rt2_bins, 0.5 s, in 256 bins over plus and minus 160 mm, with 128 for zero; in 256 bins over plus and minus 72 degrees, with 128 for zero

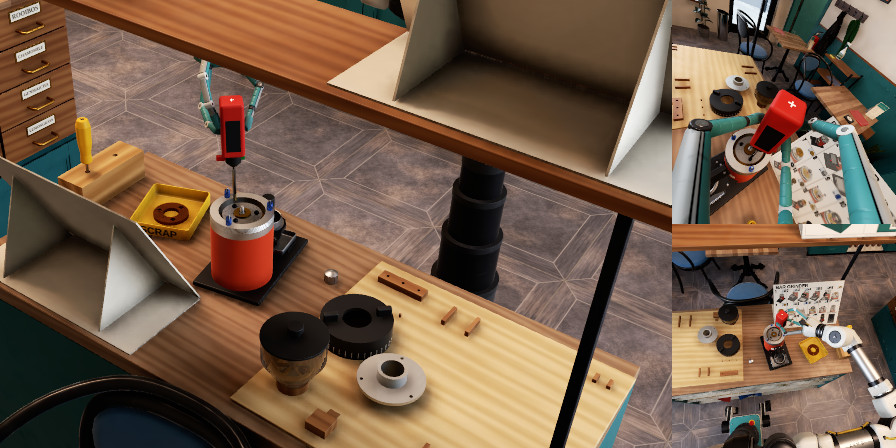R 546 -295 1168, 61 60 -52, 69 -72 -2, 32, tips 0 -39 198, 12 10 196, -10 9 196. Base. Camera 1653 625 1991, -70 -42 -58, -55 83 6

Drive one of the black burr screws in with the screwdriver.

0 128 128 126 128 128 128 214 128 128 128 128 128 128 128 128 128 128 128 128
